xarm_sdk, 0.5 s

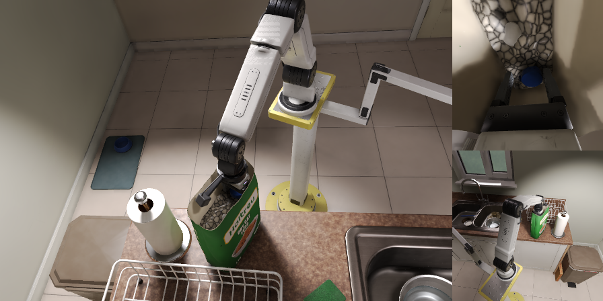R 574 9 1136, 1 -1 -100, -16 -99 1, 51. Camera 933 274 1907, -48 -36 -80, -47 87 -11
arm.set_servo_cartesian([574.5, 9.1, 1135.9, 179.4, -0.5, -9.0])
arm.set_gripper_position(639)

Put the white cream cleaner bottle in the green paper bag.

arm.set_servo_cartesian([583.7, 8.2, 1239.7, 180.3, -4.8, -10.7])
arm.set_gripper_position(638)
